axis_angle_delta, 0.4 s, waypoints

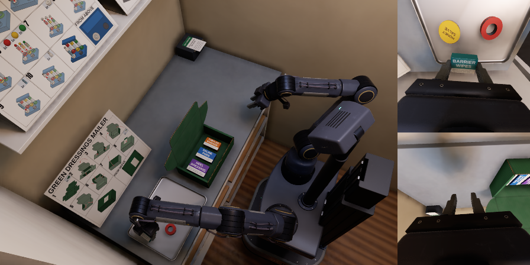R 353 -235 153, 58 1 -81, 0 100 1, 34. L 543 457 74, 4 20 -98, -98 20 0, 58. Base. Camera 131 558 1364, 28 -40 -87, -91 -41 -9

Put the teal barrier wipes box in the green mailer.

right position: 0.0 0.0 0.0; rotation: 0.90 -0.18 0.40 0.1
left position: -2.5 -7.7 3.4; rotation: 0.01 0.00 -1.00 28.5; gripper: 4.8
base: 0.0 0.0 0.0
